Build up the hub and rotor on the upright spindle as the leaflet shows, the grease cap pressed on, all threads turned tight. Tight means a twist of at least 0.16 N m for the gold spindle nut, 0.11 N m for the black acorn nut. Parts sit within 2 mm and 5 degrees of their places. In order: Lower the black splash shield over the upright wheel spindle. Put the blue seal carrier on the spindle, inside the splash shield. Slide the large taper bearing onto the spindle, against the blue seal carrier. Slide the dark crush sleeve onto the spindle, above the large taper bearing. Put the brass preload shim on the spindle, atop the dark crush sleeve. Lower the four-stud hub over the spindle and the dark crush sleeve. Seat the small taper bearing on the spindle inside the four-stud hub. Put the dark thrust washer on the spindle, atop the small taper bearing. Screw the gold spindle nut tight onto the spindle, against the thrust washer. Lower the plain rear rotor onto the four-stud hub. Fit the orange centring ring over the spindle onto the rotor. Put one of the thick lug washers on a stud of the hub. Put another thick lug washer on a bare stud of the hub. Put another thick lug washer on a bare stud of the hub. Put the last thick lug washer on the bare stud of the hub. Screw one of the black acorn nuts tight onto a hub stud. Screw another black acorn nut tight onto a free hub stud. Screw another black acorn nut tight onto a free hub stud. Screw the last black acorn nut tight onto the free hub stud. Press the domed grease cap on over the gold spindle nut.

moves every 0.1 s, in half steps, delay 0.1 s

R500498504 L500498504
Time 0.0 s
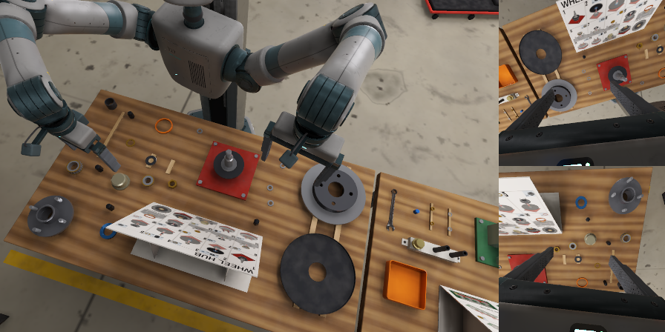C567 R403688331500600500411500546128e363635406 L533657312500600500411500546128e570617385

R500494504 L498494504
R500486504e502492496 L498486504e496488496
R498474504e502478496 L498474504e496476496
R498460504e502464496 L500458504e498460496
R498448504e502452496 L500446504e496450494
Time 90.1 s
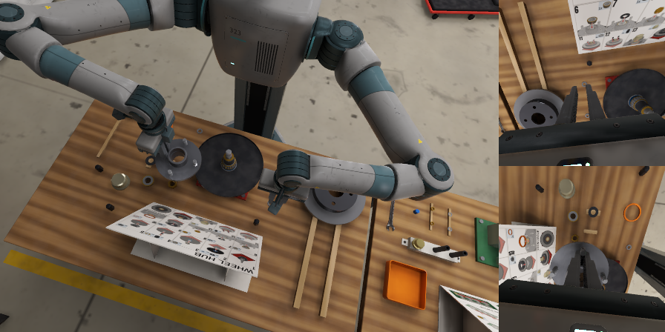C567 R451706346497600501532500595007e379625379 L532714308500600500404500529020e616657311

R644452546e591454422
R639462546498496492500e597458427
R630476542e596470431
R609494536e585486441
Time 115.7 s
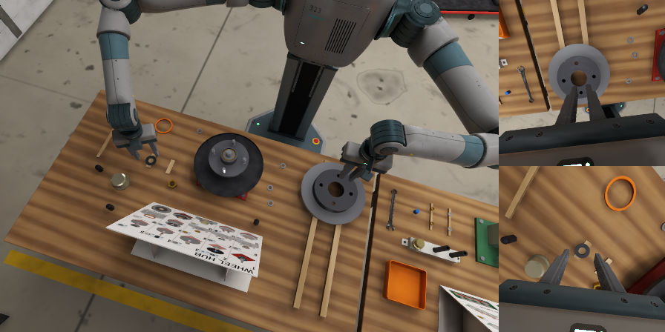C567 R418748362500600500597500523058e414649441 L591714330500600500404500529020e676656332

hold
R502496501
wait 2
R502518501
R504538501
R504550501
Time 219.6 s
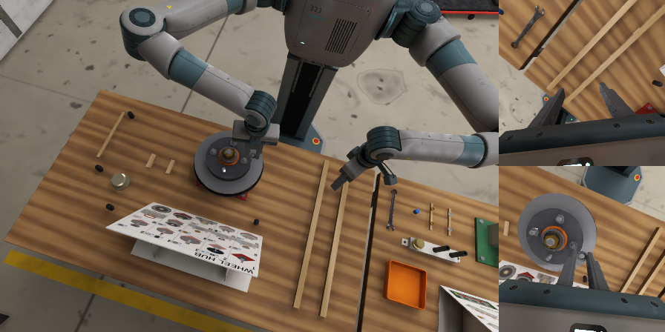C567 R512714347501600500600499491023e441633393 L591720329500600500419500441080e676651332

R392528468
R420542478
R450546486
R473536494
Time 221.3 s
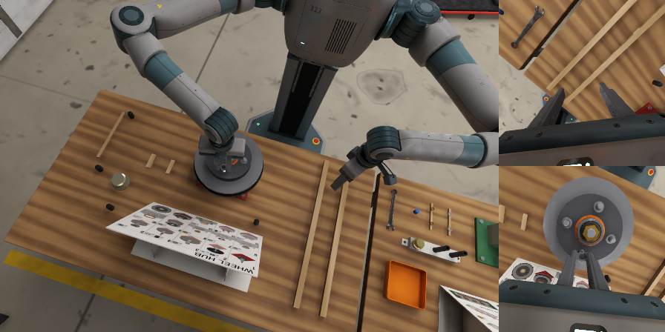C567 R491722340501600500600499491023e433639402 L591720329500600500419500441080e676651332

R500510500
R501510502
R501508502
R501506504
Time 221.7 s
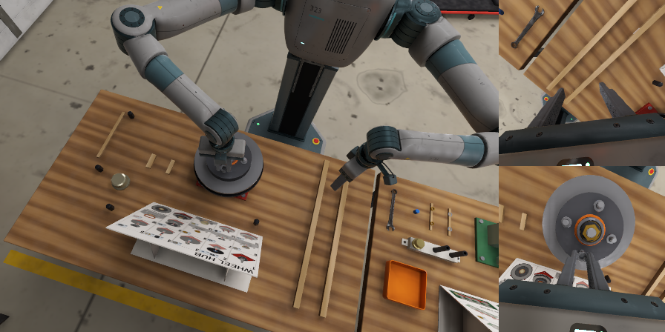C567 R491724340501600500600499491023e434640401 L591720329500600500419500441080e676651332

R501506502
R501508502
R501516502
R501522502
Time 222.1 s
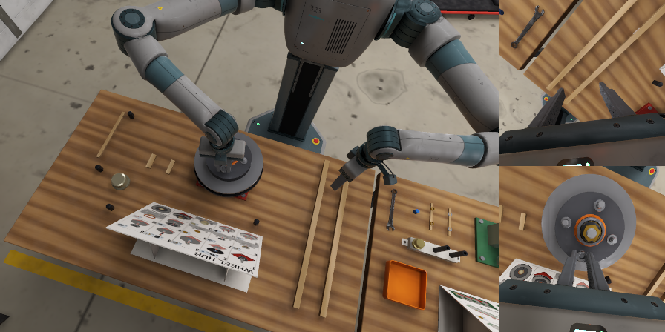C567 R491725340501600500600499491023e434640401 L591720329500600500419500441080e676651332

R501526502
R501524502
hold
hold
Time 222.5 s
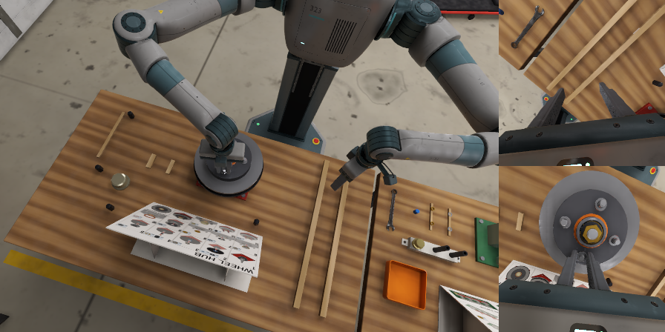C567 R491729340501600500600499491023e434643401 L591720329500600500419500441080e676651332

hold
hold
hold
R501500502501500502511
hold
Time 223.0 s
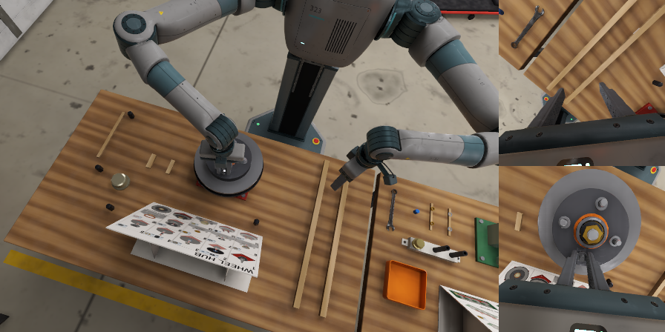C567 R491730340501600500600499491023e434643401 L591720329500600500419500441080e676651332

hold
R501498502500500500500
R501486502
R501464502
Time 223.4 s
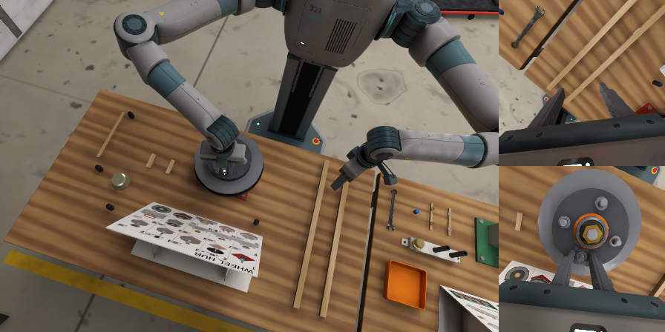C567 R491730340500600501600500491034e434643400 L591720329500600500419500441080e676651332

R501438502e499464504
R501412504
R514420485500496500500
R537458457500488500500
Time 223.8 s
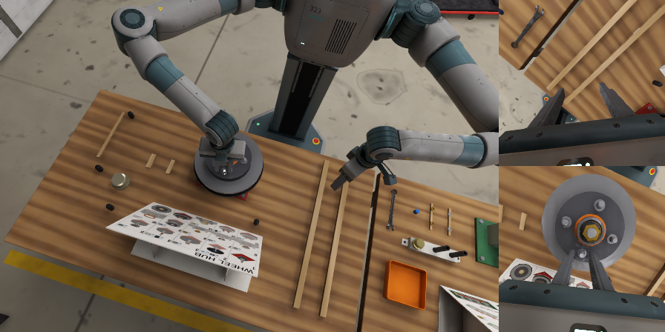C567 R491723340500600500600500491034e434639401 L591720329500600500419500441080e676651332

R560498429500466500500
R571526411500438500500
R575536408500412500500
R575542408500396500500
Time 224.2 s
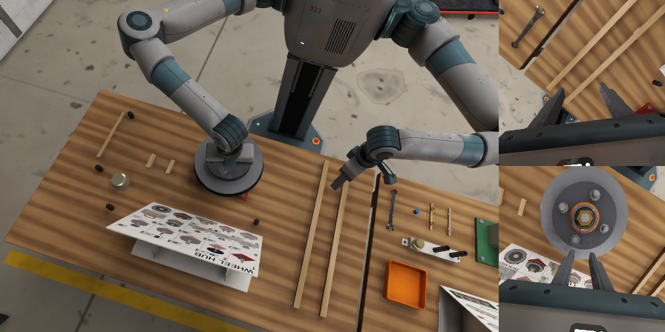C567 R498719331500600501600500506034e441637393 L591720329500600500419500441080e676651332

R573544411498390501500e595534419
R572550413498388501500
R569556416498388499500
R566566421498388499500
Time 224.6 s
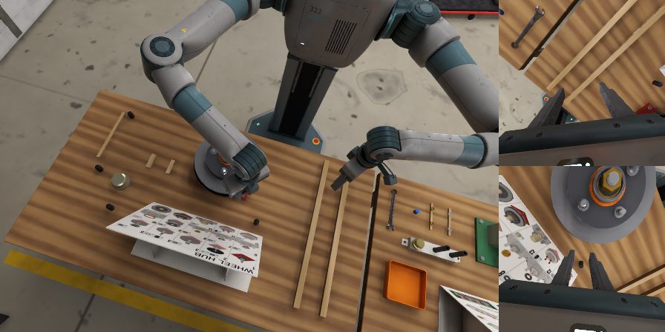C567 R510727315499600502577499564034e459644377 L591720329500600500419500441080e676651332

R556572431498388499500
R546574446498386499500
R530570462498386499500
R518562478498386499500
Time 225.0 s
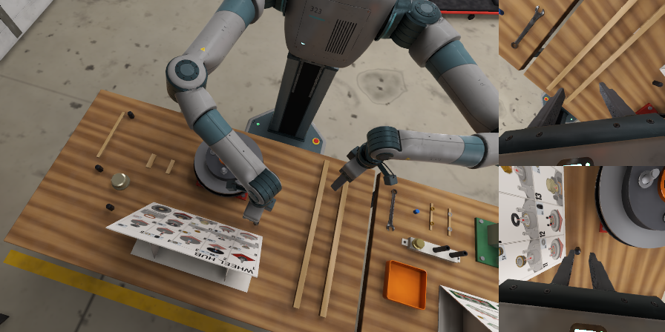C567 R518737305500600501534499594034e469651371 L591720329500600500419500441080e676651332

R509548489498406499500
R503528497498438499500
hold
R501502502498488501500
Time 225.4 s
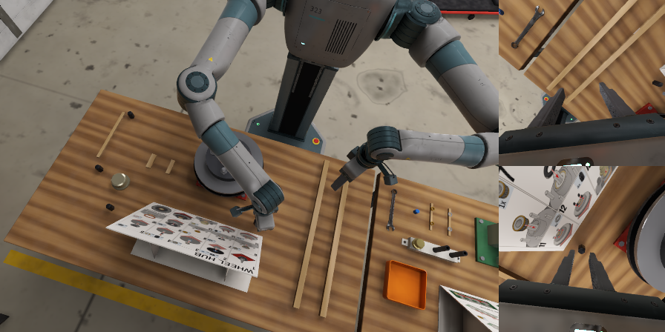C567 R521746301500600501479499598034e473657369 L591720329500600500419500441080e676651332

hold
hold
hold
hold
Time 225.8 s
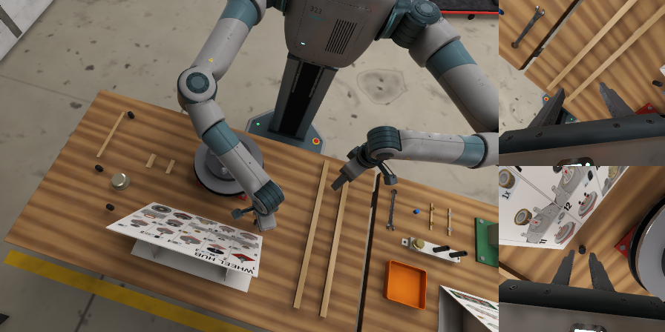C567 R521746301500600500476500597034e473657369 L591720329500600500419500441080e676651332

hold
R497498503
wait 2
R497520505
R497542505
R497556505
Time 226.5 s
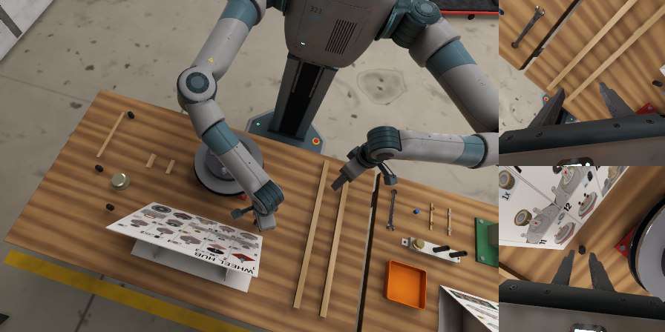C567 R521747301500600500476500597034e473659369 L591720329500600500419500441080e676651332

R497554505
R497544503499500498500
R499532502
R499520504
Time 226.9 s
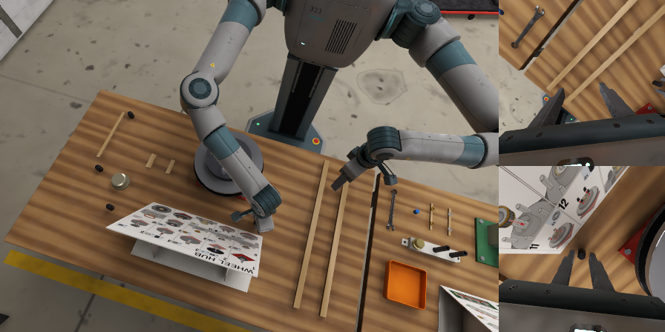C567 R521755302500600500476500597034e474664370 L591720329500600500419500441080e676651332

hold
R499502502
hold
hold
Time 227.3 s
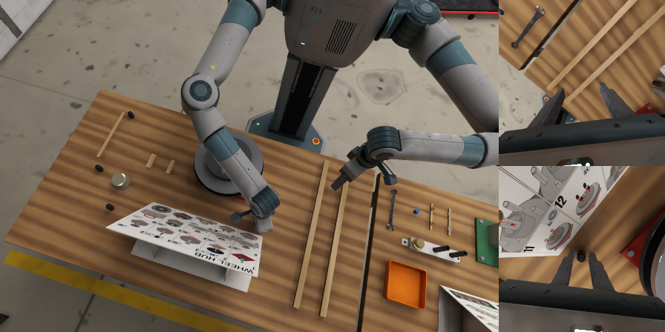C567 R521757302500600500476500597034e475664370 L591720329500600500419500441080e676651332

R499498502500500500467
hold
hold
hold
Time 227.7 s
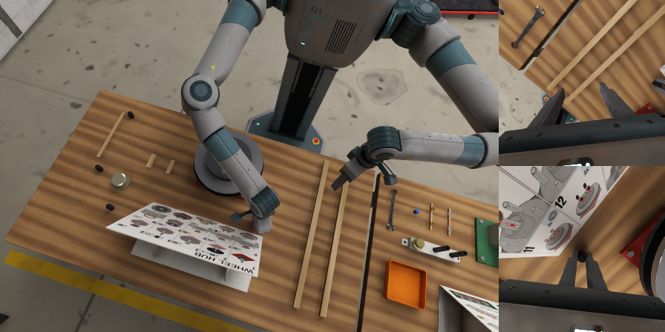C567 R521757302500600500476500597018e475664370 L591720329500600500419500441080e676651332

R499494502
R496468507500498500500
R490436514500490500500
R476404530500460500500
R463386549500426500500e435426526
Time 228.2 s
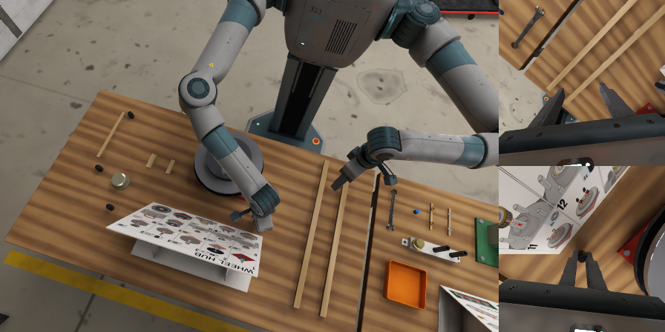C567 R519750303500600500471500596018e471660371 L591720329500600500419500441080e676651332

R449380568500400500500e418418540
R439382581502386499500e409422551
R431390590502382499500
R425398598502380499500
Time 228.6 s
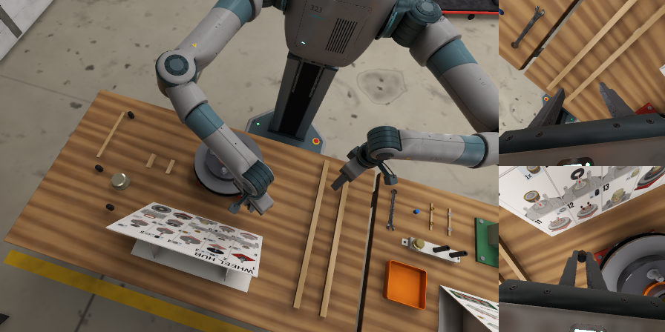C567 R511732314500600499424501565018e457647378 L591720329500600500419500441080e676651332

R420404602502378501500
R419410606502378501500
R421426604502378501500
R425446598502380501500
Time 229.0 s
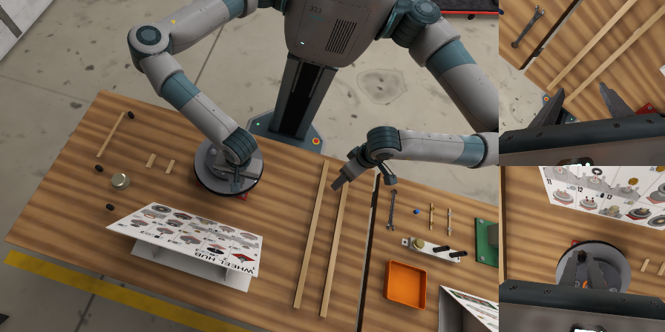C567 R499718329500600500400500506018e441640392 L591720329500600500419500441080e676651332

R440480579502386501500e441492568
R457508557502400501500
R475518535502430501500
hold
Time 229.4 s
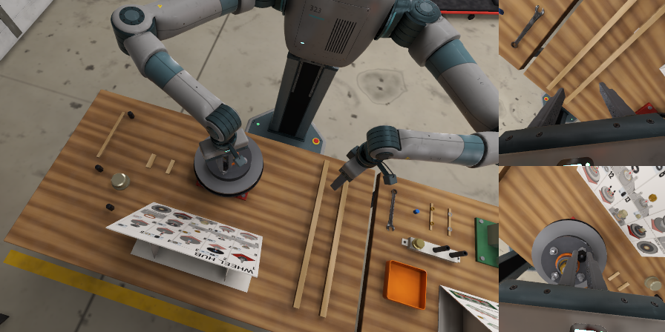C567 R491717339500600500412500453018e434639401 L591720330500600500419500441080e676651332

hold
R499500504500494500500
hold
R501498502
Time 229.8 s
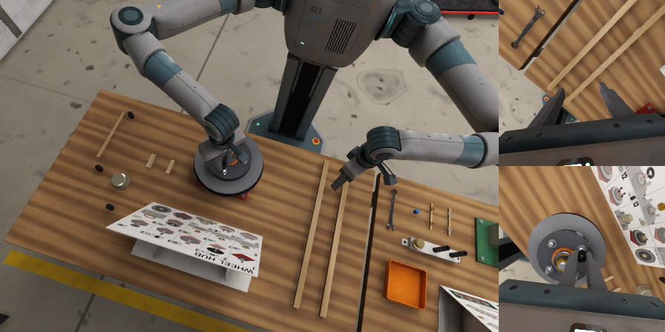C567 R490718340499600501416500446018e433640402 L591720329500600500419500441080e676651332

hold
hold
hold
R502498501
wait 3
R502506501
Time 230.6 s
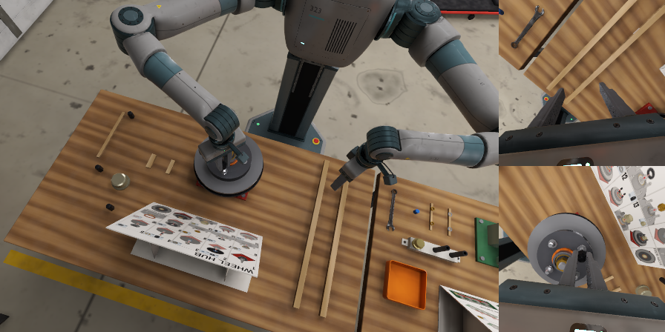C567 R490718340500600501416500446018e433640402 L591720329500600500419500441080e676651332

R504512501498498501500
R504514501
R502514501
R501514502
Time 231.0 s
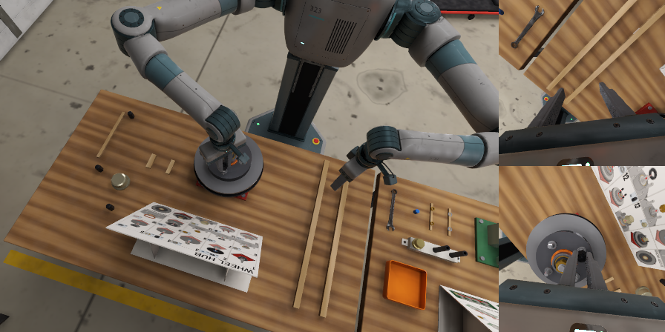C567 R491720340499600500416500446018e433641401 L591720329500600500419500441080e676651332

R501514502
R501516502
R501516502
R501512502
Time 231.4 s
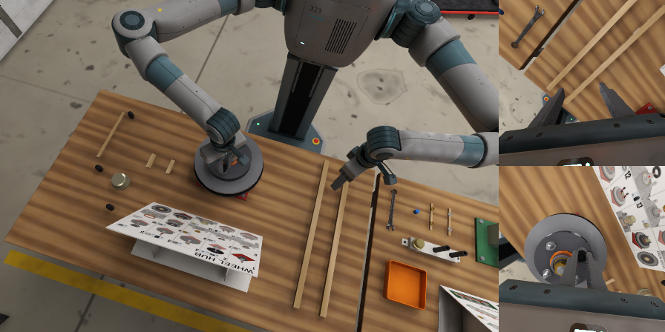C567 R491723340499600500416499446018e433642401 L591720329500600500419500441080e676651332

hold
hold
hold
hold
R501502502499508498500
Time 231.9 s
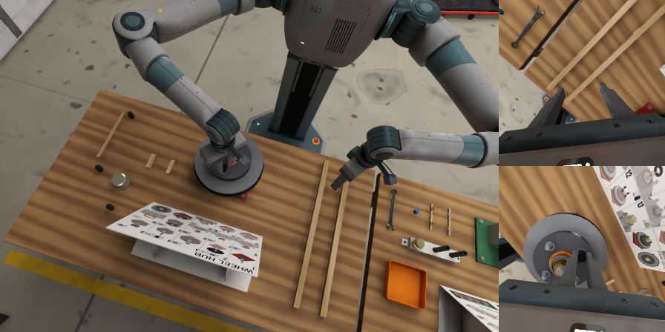C567 R491723340499600500416499446018e434643401 L591720329500600500419500441080e676651332

R501502502499546498500
R502502501499590498500e505500494
R502502501500626500500
R502500501500644500500
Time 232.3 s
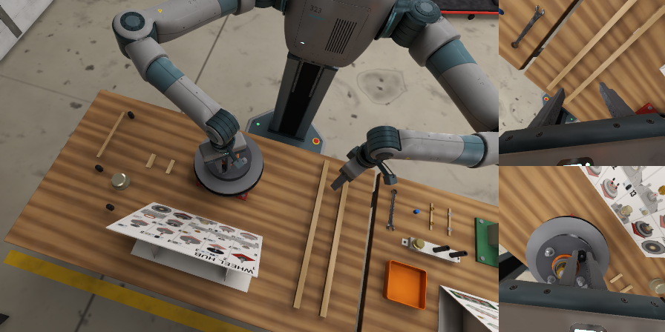C567 R491723340499600500402500479018e434642401 L591720329500600500419500441080e676651332

R502500501499650498500
R502500501499652498500e500502500
R502500501499654498500
R502500501500654500500
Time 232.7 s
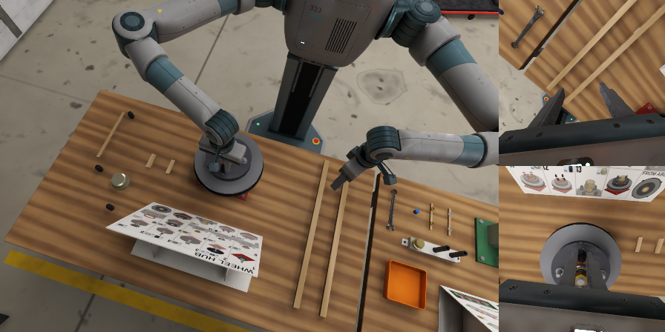C567 R491723340500600501412500547018e433643401 L591720329500600500419500441080e676651332

R502500501500654500500
R502500501498654501500e500500500
R502500501498654501500
R504500501498654501500
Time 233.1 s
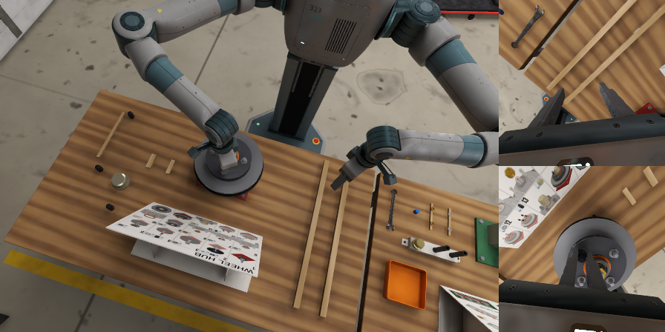C567 R490724340500600501484499599018e433642401 L591720330500600500419500441080e676651332

R504500501498654501500e505500494
R504500501498654501500
R504500501498654501500
R504500499500654500500e501502498
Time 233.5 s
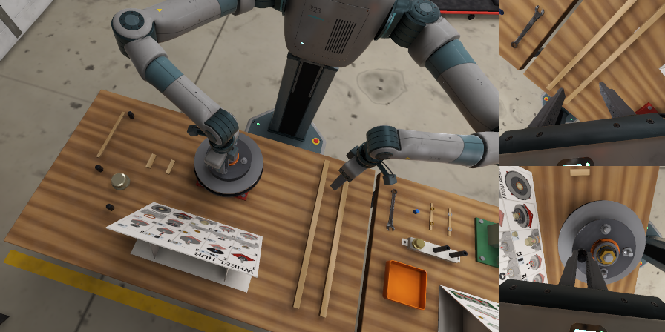C567 R490724340500600500561500579018e433642401 L591720330500600500419500441080e676651332

R502500499500654500500
R502500499500656500500
R502500499498656501500e505498494
R502500499500654500500
